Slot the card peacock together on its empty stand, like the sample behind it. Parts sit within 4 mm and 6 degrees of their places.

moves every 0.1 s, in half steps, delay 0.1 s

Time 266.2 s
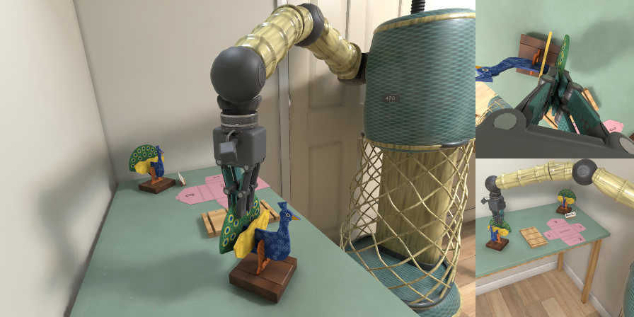C517 R500550354492600506416490553003e556460454

R507500496504500507500
hold
hold
R497504503497500495500
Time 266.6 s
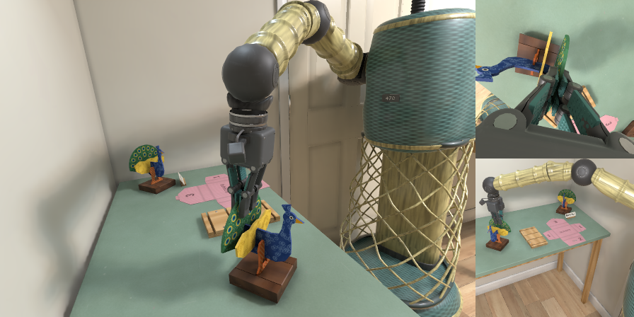C517 R500550354489599508416487552003e558459452

R495504503496500493500
hold
hold
hold
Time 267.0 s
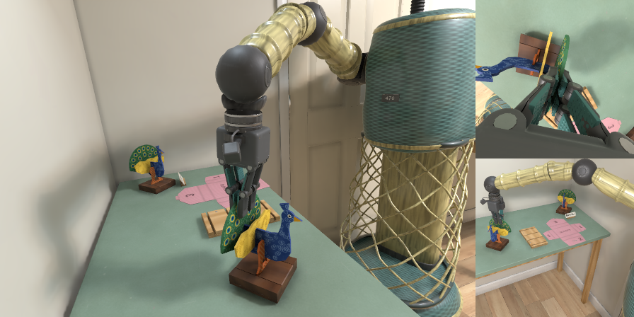C517 R500550354492600506415490552003e556460453

R500504500500500500510
R498506501498500500507
R495506503497502497500
R495504505497502495500
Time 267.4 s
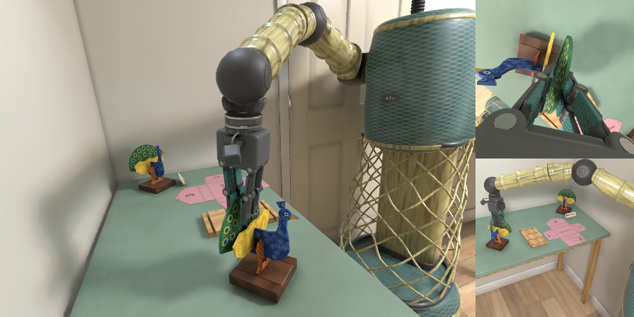C517 R499551354493600505416491553013e555460454

R495506503497500495500
R496506501
R498506501499500498500
R499504504499500496500
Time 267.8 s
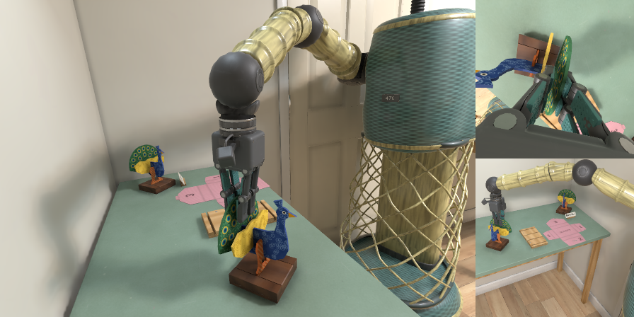C517 R498553355496600504415495553013e554461455

R497502503
R495502503499500498500
R498502501
R498502501498500500500
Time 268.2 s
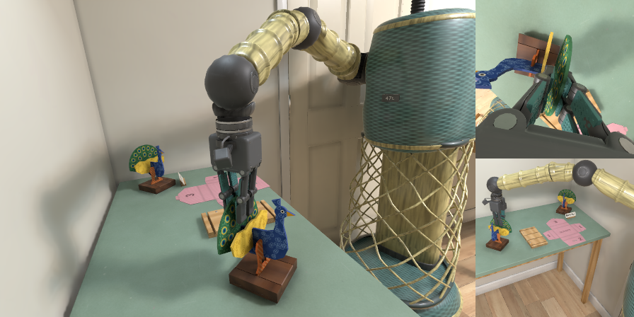C517 R498553355498600503415497553013e552462456

R498502501
R498502501
R500500502500500498500
R500496502
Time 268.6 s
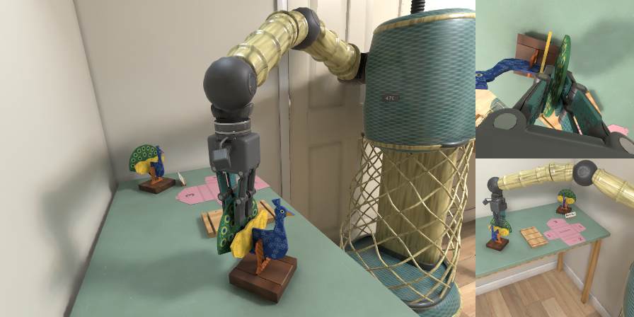C517 R497554356499600502415498553013e552462456

R498480501
R500458500498500500500
R500434500
R502424500
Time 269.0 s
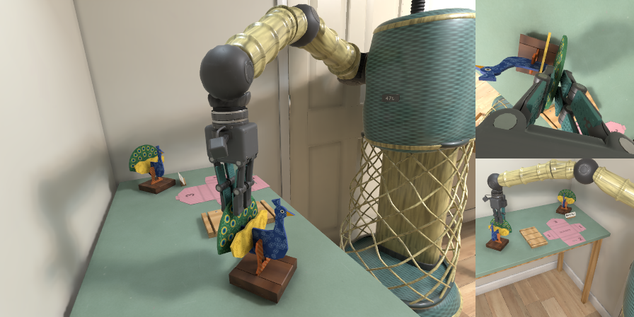C517 R497545356499600502415498553013e552458458

R502448500e503478505
R500484500e497498503
Re498504501
hold
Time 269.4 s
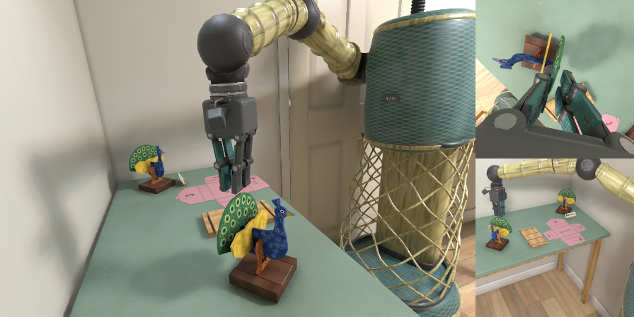C517 R497539356499600502415499553013e552455458

R502502500500500500509
R502512500497500497500
R500528502495500495500
R499540504
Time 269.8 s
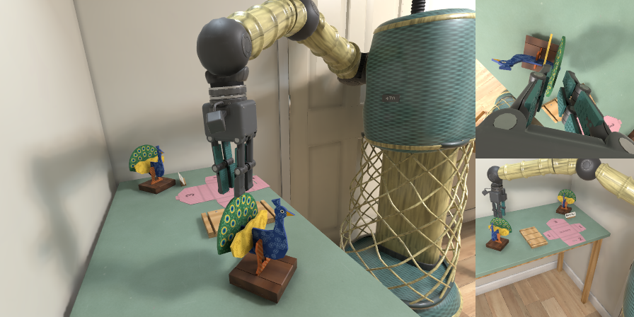C517 R497542356501600500415501553022e551456459

R501544502499498498500
R502540499
R500532498
R500518500
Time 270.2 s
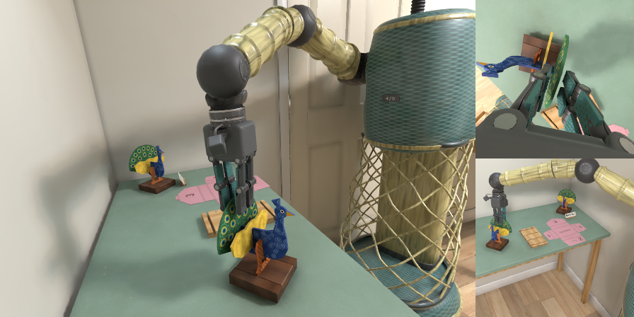C517 R497550356502600499415502552022e550460459

hold
hold
hold
R500500500500500500478
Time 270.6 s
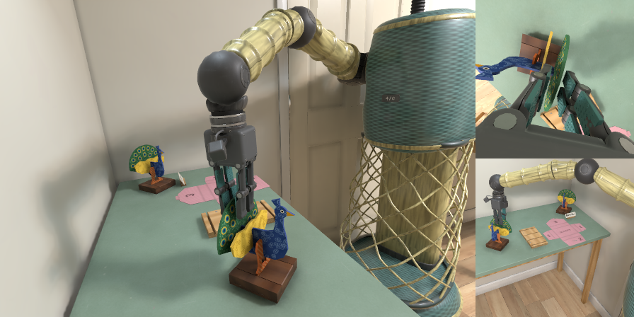C517 R497551356502600499415502552022e550461459

hold
hold
hold
hold
R505500497505502505500
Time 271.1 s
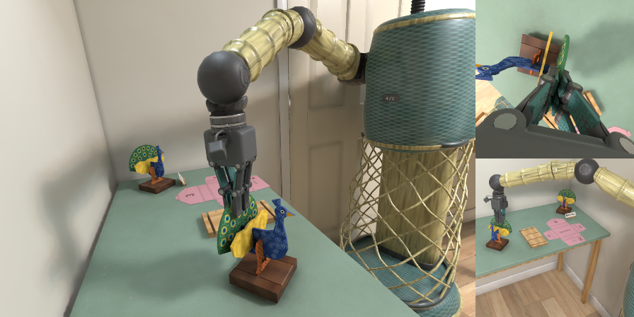C517 R497551356502600499415502552003e550461459

R508498492508502510500
R515496489509500513500
R517498488509500514500
R514498491509500514500
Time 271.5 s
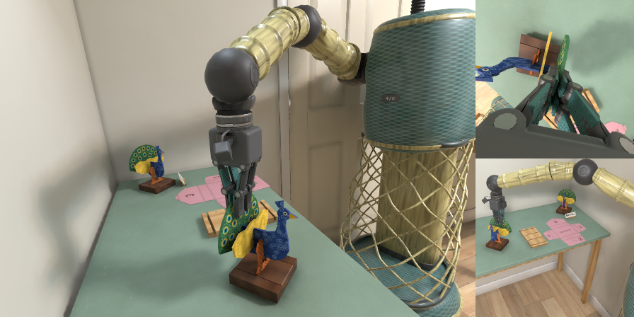C517 R499550354495600504415494553003e555460454

R510500492507500512500
R505502495
hold
R497504503497502497500
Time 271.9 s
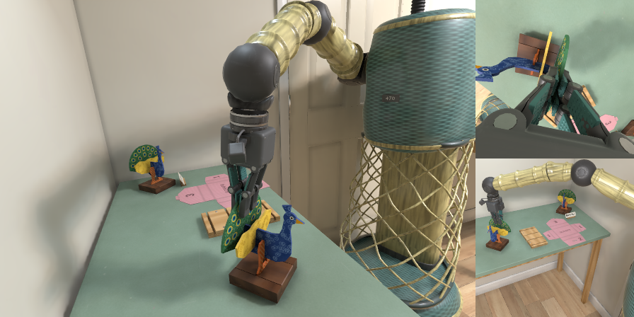C517 R501550353489599509416486552003e559460451

R495506505496502493500
hold
R498504500499500498500
hold
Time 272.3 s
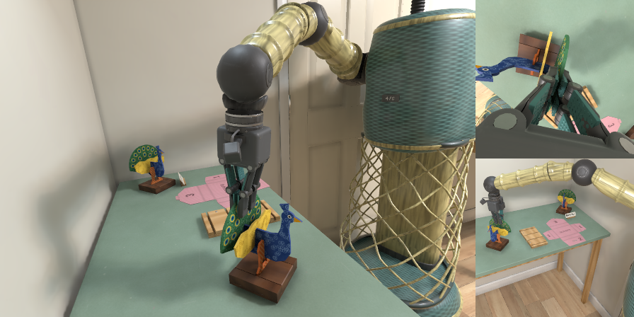C517 R500550354492599507416490553003e556460453

hold
R500504500500500500510
R500508502500500500507
R498510501
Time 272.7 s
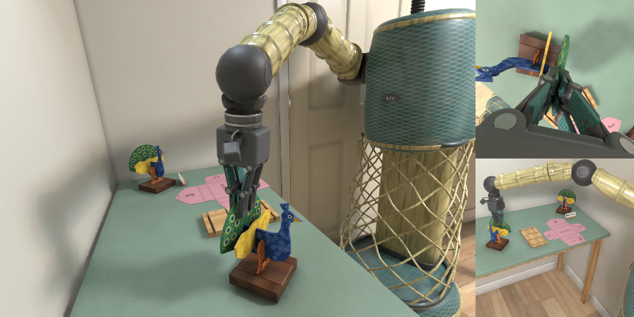C517 R500551354493599507416490553015e556460453

R495510503
R495510505
R495510505
R495504505
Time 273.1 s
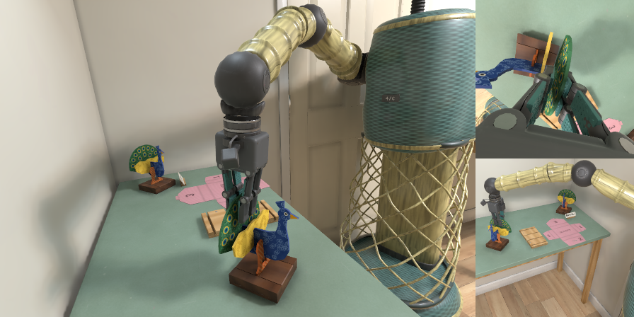C517 R499553355492599507416490553013e556461453

R495496503
R496476501
R498454501
R500434502e499468512
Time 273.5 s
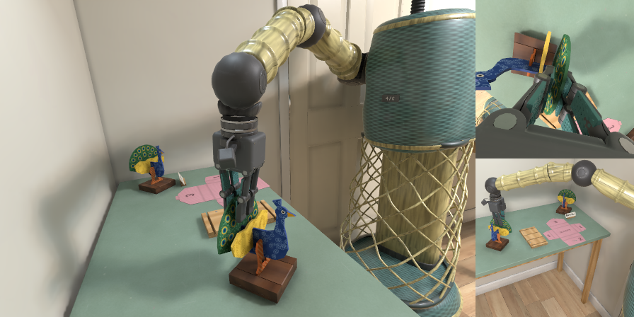C517 R497550355492600506416490553013e556459454

R502428500
R500454500
R500486498
hold
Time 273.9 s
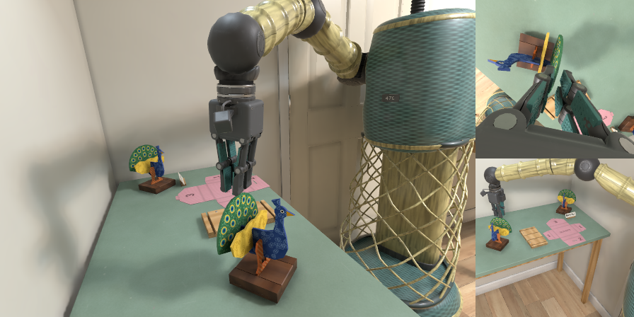C517 R498538356492600506416490553013e556454455

hold
R503482503500500500540
R509464504498500500540
R521448515495500495540
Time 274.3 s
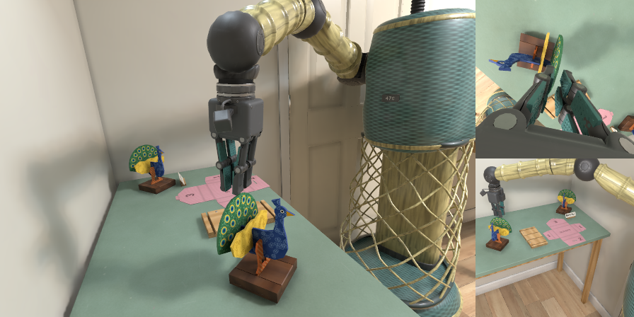C517 R498536355492600506416490553019e556451456

R533442526492500490540
R533446533492500490527
R533460533494500490500
R520480519
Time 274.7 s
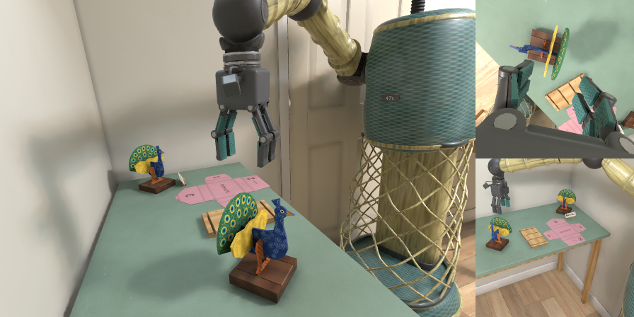C517 R505525361498600501416498553080e555435467

R507494506499500498500
R500502498
hold
hold
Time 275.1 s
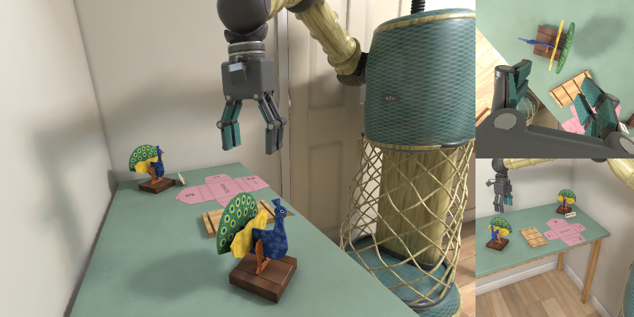C517 R506524362500600500415500553080e555434468

hold
hold
hold
hold
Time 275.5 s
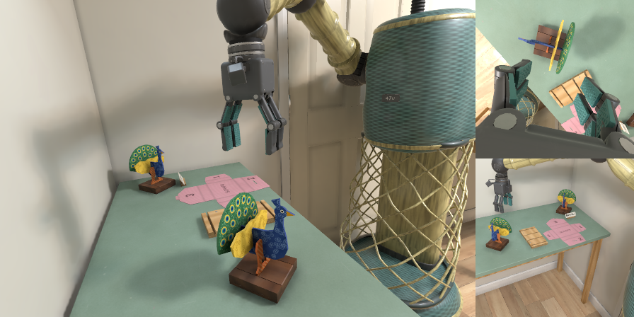C517 R506524362500600500416500553080e555434468

hold
hold
hold
hold
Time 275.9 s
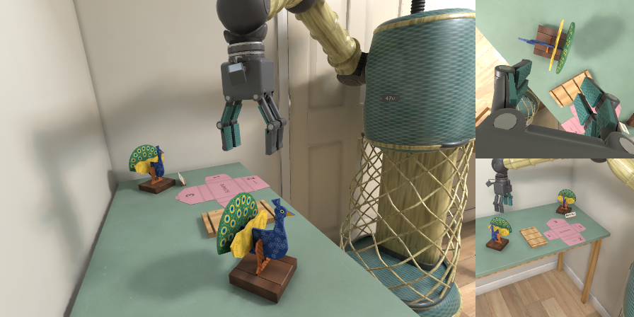C517 R506524362500600500416500553080e555434468

done
